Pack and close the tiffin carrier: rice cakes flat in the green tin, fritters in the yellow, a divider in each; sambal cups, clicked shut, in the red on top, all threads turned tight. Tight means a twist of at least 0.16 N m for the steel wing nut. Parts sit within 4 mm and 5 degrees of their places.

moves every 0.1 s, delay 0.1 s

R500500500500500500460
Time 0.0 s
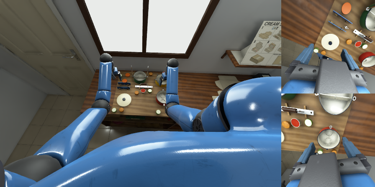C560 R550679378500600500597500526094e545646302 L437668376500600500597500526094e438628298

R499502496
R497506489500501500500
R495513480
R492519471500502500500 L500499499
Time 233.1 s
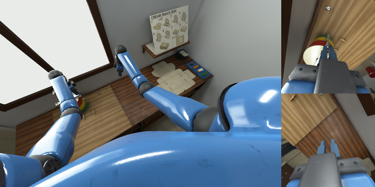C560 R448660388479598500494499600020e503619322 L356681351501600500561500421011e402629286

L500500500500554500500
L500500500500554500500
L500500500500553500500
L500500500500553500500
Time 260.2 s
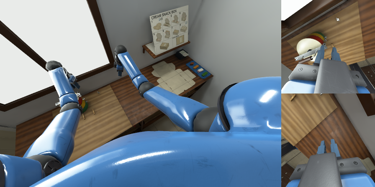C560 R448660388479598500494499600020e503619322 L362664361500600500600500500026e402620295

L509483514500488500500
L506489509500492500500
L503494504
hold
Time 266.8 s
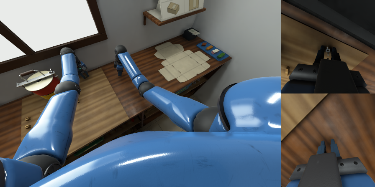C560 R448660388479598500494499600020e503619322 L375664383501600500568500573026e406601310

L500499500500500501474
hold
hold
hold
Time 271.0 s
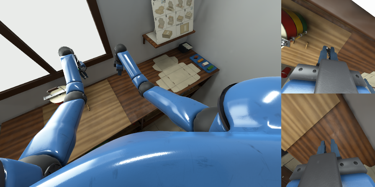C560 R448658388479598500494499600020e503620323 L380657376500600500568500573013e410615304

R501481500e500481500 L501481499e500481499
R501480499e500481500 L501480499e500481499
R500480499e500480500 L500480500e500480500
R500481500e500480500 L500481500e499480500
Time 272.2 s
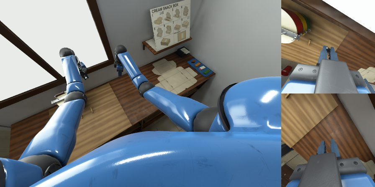C560 R448660388479598500494499600020e503619322 L380659376500600500568500573013e410614303

L495500492500490499500
L492501487501485499500
L489502483501479499500
L485503479500472499500
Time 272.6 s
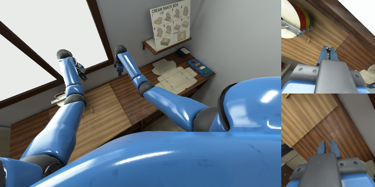C560 R448660388479598500494499600020e503619322 L376659371502600501550498587013e408619299

L483504475500468498500
L481505473501465498500
L480504473502464499500
L480504473502464499500
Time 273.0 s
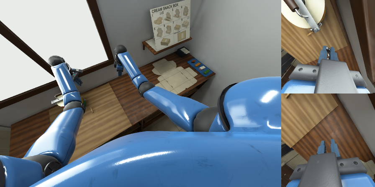C560 R448660388479598500494499600020e503619322 L368661360503600504500496600013e405626291

L481504472501463499500
L480505472501463499500
L480505473502463500500
L480504473502464500500
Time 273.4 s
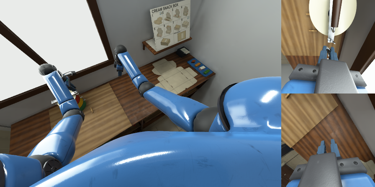C560 R448660388479598500494499600020e503619322 L359663347501600508446494584013e403632282

L479504473502464500500
L478504473501463501500
L477504474500463501500
L476503476500464500500
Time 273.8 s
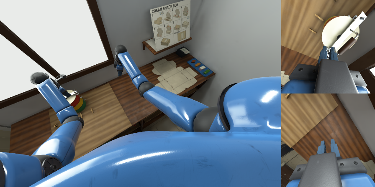C560 R448660388479598500494499600020e503619323 L350665336495599509410492543013e402636275

L476503478500464499500
L474502479499463498500
L473501480499463497500
L473501482498465497500
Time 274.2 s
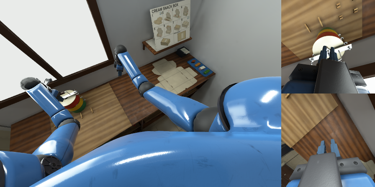C560 R448660388479598500494499600020e503619322 L338666326495600505401495488013e397635272

L474500485498467497500
L477499488498472497500
L481499491499477498500
L487499494499484498500
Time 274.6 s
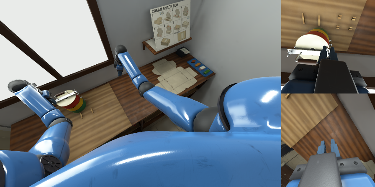C560 R448660388479598500494499600020e503619322 L328667321498600501415499447013e389630272

L492499496499490499500
L496499498500495500500
L499500499500498500500
hold
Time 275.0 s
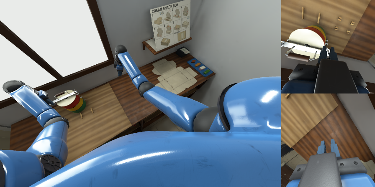C560 R448660388479598500494499600020e503619322 L326667320499600500421499439013e387628273

hold
L496500506
L491500513
L488500517
L488501518501500500500
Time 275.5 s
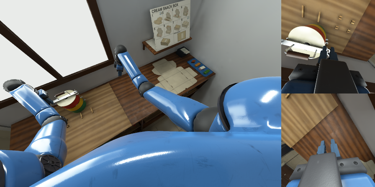C560 R448660388479598500494499600020e503619323 L324667322500600499421499439013e385625275

L491502513
L496504506
L499503502
hold
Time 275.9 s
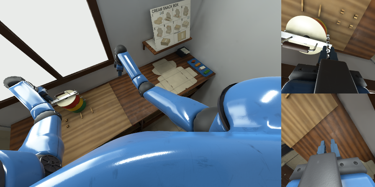C560 R448660388479598500494499600020e503619322 L320669328500600500421500439013e382619278

hold
hold
hold
L500502500
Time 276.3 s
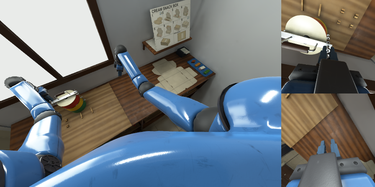C560 R448660388479598500494499600020e503619322 L320669328500600500421500439013e382619278

L500504500
L500505500500500499500
L500505499
L500505499
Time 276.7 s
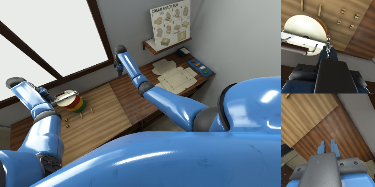C560 R448660388479598500494499600020e503619322 L320671328501600500421501439013e382619278

L500505500
L500505500
L500503500
L500500500
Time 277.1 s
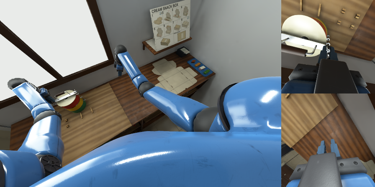C560 R448660388479598500494499600020e503619323 L319672328500600500421500439013e381619279

hold
hold
hold
hold
hold
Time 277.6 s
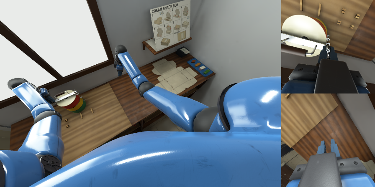C560 R448660388479598500494499600020e503619323 L320672328500600500421500439013e382619278

L500500500500504500500
L500500500500520500500
L500501500500535500500
L500501500500541500500
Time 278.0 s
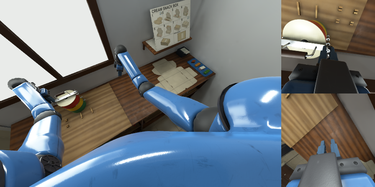C560 R448660388479598500494499600020e503619323 L320672328500600500407500464013e382619279

L500501500500542500500
L500501500500542500500
L500501500500542499500
L500501500500542499500
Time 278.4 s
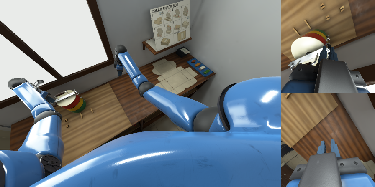C560 R448660388479598500494499600020e503619323 L320672328500600500402500519013e382619279

L500501500500542500500
L500500500500542500500
L500500500500541500500
L500500500500533500500
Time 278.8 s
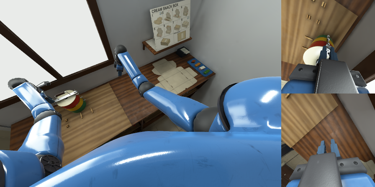C560 R448660388479598500494499600020e503619323 L320672328500600500438500578013e382619278

L500501500500522500500
L500501500500516500500
L500500500500514500500
L500500500500513500500
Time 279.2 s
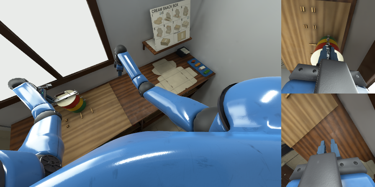C560 R448660388479598500494499600020e503619323 L320672328500600500463500593013e382619279

L500501500500514500500
L500501500500514500500
L500500500500514500500
L500500500499523500500
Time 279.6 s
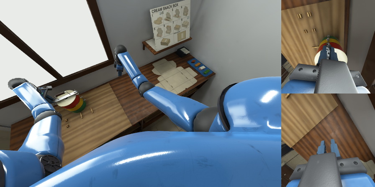C560 R448660388479598500494499600020e503619323 L320672328500600500483500599013e382619279

L500501500499535500500
L500501500500540500500
L500501499500541500500
L500501499499542500500
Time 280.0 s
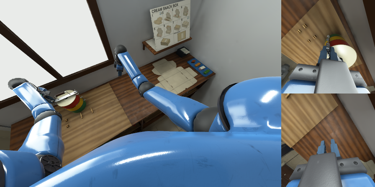C560 R448660388479598500494499600020e503619323 L320672328500600500539500592013e382619278

L500501500499542500500
L500501500500542500500
L500501500500542500500
L500501499500542500500
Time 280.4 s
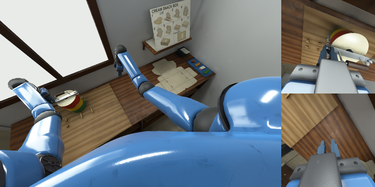C560 R448660388479598500494499600020e503619323 L320672328500600500587500550013e382619278

L500501500500542500500
L500501500500542500500
L500501500500542500500
L499501500500542500500
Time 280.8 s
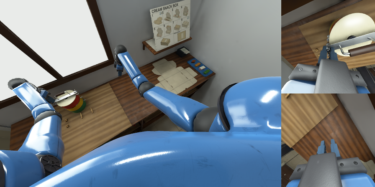C560 R448660388479598500494499600020e503619323 L320672328500600500599500488013e382619278

L499501500500542501500
L499501500500542501500
L499501500500542500500
L499500500500542500500
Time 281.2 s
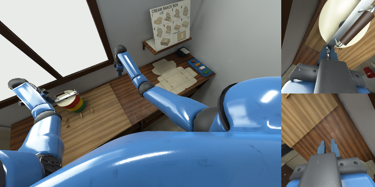C560 R448660388479598500494499600020e503619323 L319672328500600500573500431013e382619278

L499500500500542501500
L500501500500542501500
L500501500500542500500
L499501500500542500500
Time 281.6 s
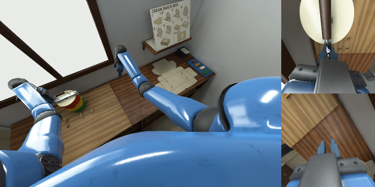C560 R448660388479598500494499600020e503619323 L320672328500600500517500402013e382619278

L499501500501542500500
L499501500501542500500
L499501500500534500500
L500501500500517500500
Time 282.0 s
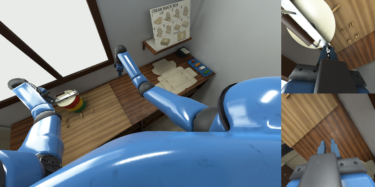C560 R448660388479598500494499600020e503619323 L319672328500600500459500409013e381619278

hold
hold
L500501500500500500500
hold
hold
L500500500500500500532
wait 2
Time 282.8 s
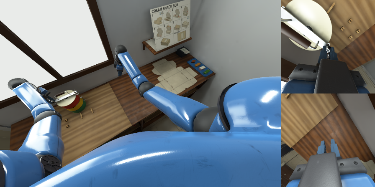C560 R448660388479598500494499600020e503619323 L320672328500600500455500411013e382619278

hold
hold
hold
L500497500
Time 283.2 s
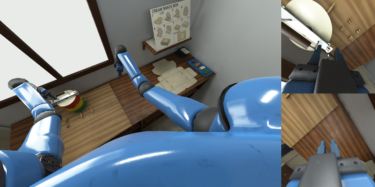C560 R448660388479598500494499600020e503619322 L320673328500600500455500411045e382619278

L500493500
L500493500500490500500
L500496499500470500500
L500498499500455500500
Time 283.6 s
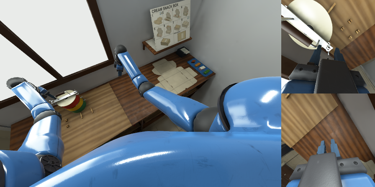C560 R448660388479598500494499600020e503619322 L320670328500600500467500406045e382619278

L500499500500451500500
L500500500500450500500
L500500500500450500500
L500500500500450500500
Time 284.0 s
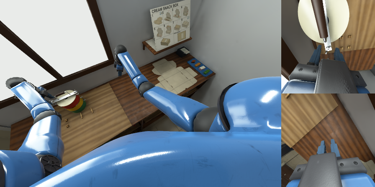C560 R448660388479598500494499600020e503619322 L320670328500600500540500408045e382619278

L500499500500450500500
L501499499500450500500
L501500499500450500500
L500500500500450500500
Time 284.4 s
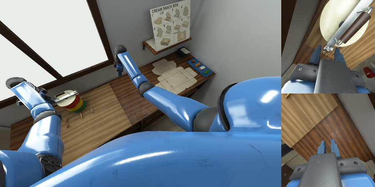C560 R448660388479598500494499600020e503619322 L320670328500600500592500461045e382619278

L500500500500450500500
L500500500500450500500
L501500499500450500500
L500499499500450500500
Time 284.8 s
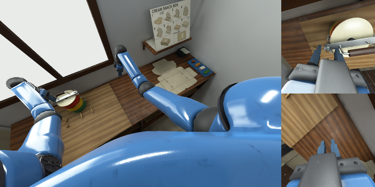C560 R448660388479598500494499600020e503619322 L320670328500600500593500536045e382619278

L500499500500450500500
L500499500500460500500
L501500500500480500500
hold
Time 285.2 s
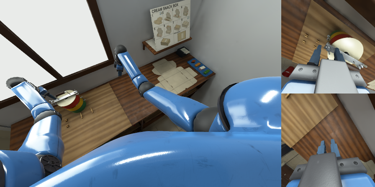C560 R448660388479598500494499600020e503619322 L320670328500600500554500584045e382619279

hold
L500499499500500500465
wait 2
L500500500
hold
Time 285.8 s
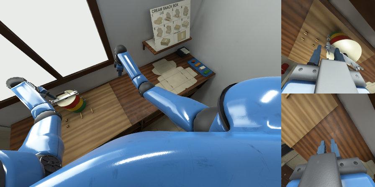C560 R448660388479598500494499600020e503619322 L320670328500600500552501585034e382619278

hold
hold
hold
L500499500500510500500
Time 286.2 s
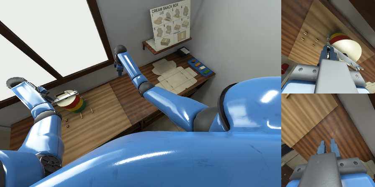C560 R448660388479598500494499600020e503619322 L320670328500600500552501585010e382619278

L500500500500529500500
L500500500500544500500
L500500499500549500500
L500500499500550500500
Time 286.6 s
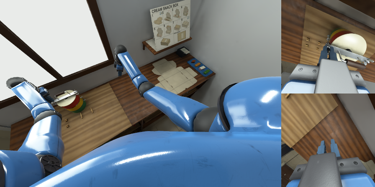C560 R448660388479598500494499600020e503619322 L320670328500600500586500551011e382619278

L500500499500550500500
L500500499500550500500
L500500499500550500500
L500500500500550500500
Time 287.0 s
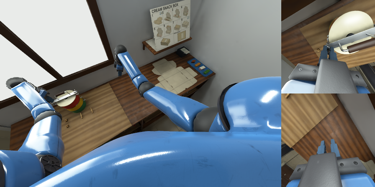C560 R448660388479598500494499600020e503619322 L320670328500600500599500487011e382619278

L500500500500550500500
L500500500500551500500
L500500500500550500500
L500500500500550501500
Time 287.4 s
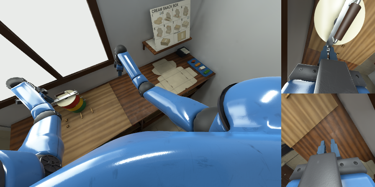C560 R448660388479598500494499600020e503619323 L320670328500600500555500417011e382619278

L500500500500550501500
L500499500500550500500
L500499500500550500500
L500500500500541500500
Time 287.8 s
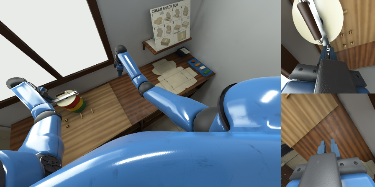C560 R448660388479598500494499600020e503619322 L320670328500600500482500402011e382619278

L500500500500521500500
hold
hold
L500499500500500500535
